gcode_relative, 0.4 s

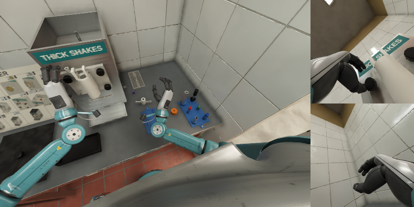R 510 -178 935, 100 0 0, 0 -76 64, 35, tips 15 22 125, 24 72 126, 7 72 125. L 567 189 1056, 100 1 0, 0 -8 -100, 39, tips -2 -18 123, 24 -71 125, 6 -72 125. Base. Camera 138 -22 1345, 53 -20 -82, -35 -94 0

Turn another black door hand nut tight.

T1 G91 G1 X0.0 Y0.0 Z0.0 A0.0 B0.0 C0.0 S35.2
T2 G91 G1 X-0.6 Y2.1 Z-17.6 A0.0 B0.0 C0.0 S24.9
T2 M100 (thumb) 9.0 -3.3 -1.6
M100 (base) 0.0 0.2 0.0
